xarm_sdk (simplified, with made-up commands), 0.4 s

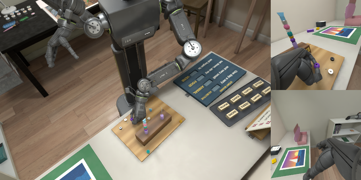R 333 -385 471, 64 -8 -77, -22 -97 -8, 81, tips 13 -10 103, 18 89 104, 3 90 105, -11 90 102, -24 88 86. L 427 -217 33, -12 -51 -85, -97 22 0, 5, tips 15 -26 90, 15 -50 91, 5 -37 57, -8 -34 52, -17 -33 47. Base. Camera 942 -312 906, -61 17 -77, 42 90 -13
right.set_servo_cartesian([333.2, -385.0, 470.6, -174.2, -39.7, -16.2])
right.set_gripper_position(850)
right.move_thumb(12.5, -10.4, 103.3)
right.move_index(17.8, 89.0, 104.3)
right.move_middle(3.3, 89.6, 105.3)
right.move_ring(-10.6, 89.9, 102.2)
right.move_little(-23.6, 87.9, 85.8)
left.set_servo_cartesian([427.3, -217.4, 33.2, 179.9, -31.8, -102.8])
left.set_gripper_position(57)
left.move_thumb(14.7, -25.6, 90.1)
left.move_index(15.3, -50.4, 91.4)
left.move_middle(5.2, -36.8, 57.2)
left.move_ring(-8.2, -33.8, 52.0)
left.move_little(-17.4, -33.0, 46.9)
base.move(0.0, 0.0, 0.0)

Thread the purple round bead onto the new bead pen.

right.set_servo_cartesian([333.1, -384.4, 470.8, -174.3, -39.7, -16.2])
left.set_servo_cartesian([435.7, -157.9, 109.2, 179.9, -31.8, -102.9])
left.set_gripper_position(0)
left.move_thumb(15.5, -31.6, 87.3)
left.move_index(15.9, -43.7, 87.9)
left.move_middle(5.2, -36.8, 53.6)
left.move_ring(-8.2, -33.7, 48.8)
left.move_little(-17.5, -33.1, 44.4)
